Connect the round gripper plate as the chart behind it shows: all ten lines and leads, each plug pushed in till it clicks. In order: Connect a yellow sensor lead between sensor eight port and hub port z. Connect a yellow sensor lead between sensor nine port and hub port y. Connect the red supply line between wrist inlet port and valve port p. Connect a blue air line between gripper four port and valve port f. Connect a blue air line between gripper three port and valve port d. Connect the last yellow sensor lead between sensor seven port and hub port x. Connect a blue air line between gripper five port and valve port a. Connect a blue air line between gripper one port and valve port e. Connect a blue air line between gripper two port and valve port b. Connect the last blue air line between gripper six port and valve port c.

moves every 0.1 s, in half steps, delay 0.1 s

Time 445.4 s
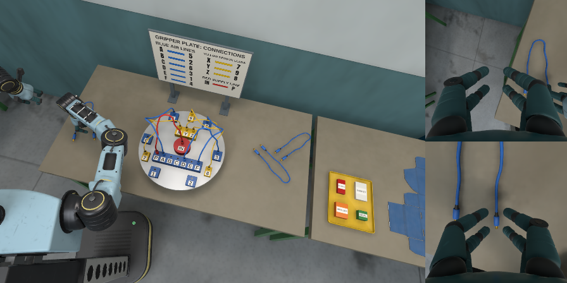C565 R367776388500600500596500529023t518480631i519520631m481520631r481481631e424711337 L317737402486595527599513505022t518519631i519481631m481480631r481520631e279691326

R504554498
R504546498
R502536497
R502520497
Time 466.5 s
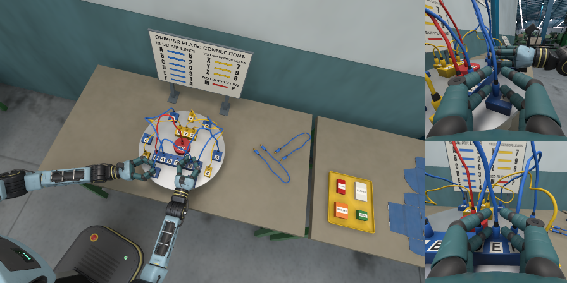C565 R495749338523498597597495477017t518483631i519516631m481516631r481485630e459737212 L454752330599499515515503401018t518518631i519484631m481484631r481516631e325739305

R485492451r500496501 L452492492t500499500r500500501
R481490432r500501500 L437490489m500501500r500499500
R475486401 L420482486
R470476380m500499500r500502499 L404466485500500500500
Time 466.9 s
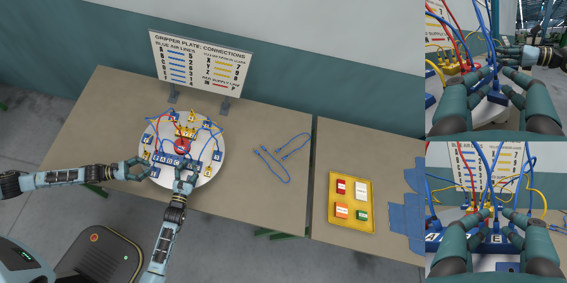C565 R493747329523498597597495477018t518483631i519517631m481517631r481481632e457738200 L445750328599499515515503401018t518517631i519483631m481483631r481517631e314742304

R465462384497498501500 L397440488500504507500
R460452405493496503500 L397418491500510514500
R456460451487492505500 L408410500500518529500
R454474493480490508500 L418416507502526540500
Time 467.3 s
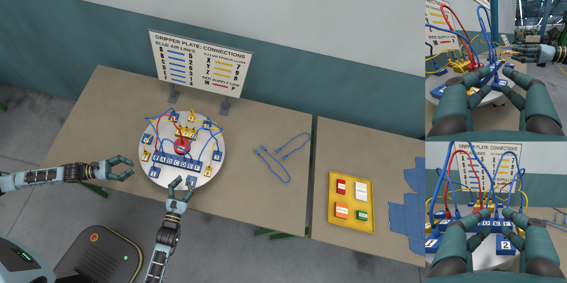C565 R487741310522502598598496478018t518483631i519517631m481517631r481483631e454734182 L428740326599505512512504401018t518517631i519483631m481484631r481517631e296737309

R457488521477488509500e532476507 L427428511503528548500
R459496532476488510500 L434440515504526551500
R462498535474484509500 L437442515508526552500e469344564
R463498533472480510500 L439438512510528550500i500501500
